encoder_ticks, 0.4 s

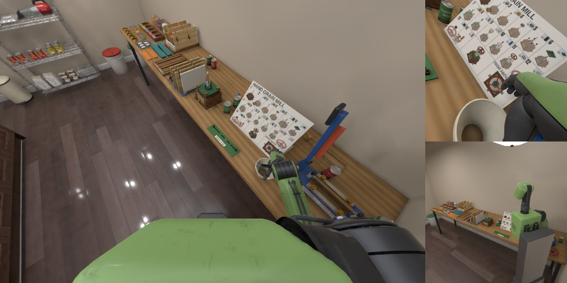R joints -15 21 117 -70 36, 401 -285 122, 0 1 -100, 91 -42 0, 96, tips 15 -29 113, 21 123 114, 4 123 115, -12 123 111. Torso joints 921. Base. Head 0 58. Camera 118 0 802, 53 0 -85, 0 -100 0
1882,2292,3383,1246,2463,96,15,-29,113,21,123,114,4,123,115,-12,123,111,921,0,0,2048,2048,2707

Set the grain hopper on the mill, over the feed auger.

1881,2285,3350,1284,2449,96,15,-30,113,21,123,114,4,123,115,-13,124,110,921,0,0,2048,2048,2707
